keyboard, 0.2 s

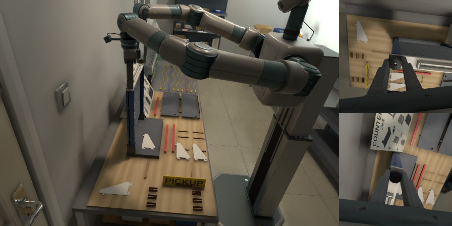R -130 432 1240, 0 100 0, 100 0 6, 27. L -145 432 919, 0 100 0, -21 0 98, 28. Base. Camera 861, 4 53 85, 100 -7 0

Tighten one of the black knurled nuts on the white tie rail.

R> e23 x27 L> w1 e23 x10
